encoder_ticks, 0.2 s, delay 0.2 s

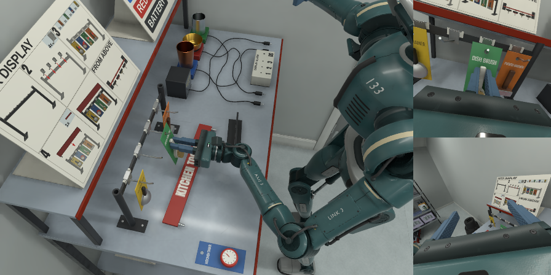R joints 83 50 -28 136 -105 63 42, 368 -78 570, 64 76 -7, 76 -64 0, 110. L joints 37 25 -68 92 -52 -57 -84, 602 84 133, 100 -5 3, -5 -100 1, 13. Torso joints 476. Base. Camera 419 626 954, 9 -57 -81, -99 -16 0
2992,2612,1725,3592,855,2768,2524,110,2464,2328,1274,3090,1460,1405,1093,13,476,0,0,2048

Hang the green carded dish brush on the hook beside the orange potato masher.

2992,2612,1725,3592,855,2768,2524,110,2473,2315,1274,3053,1438,1420,1115,9,476,0,0,2048
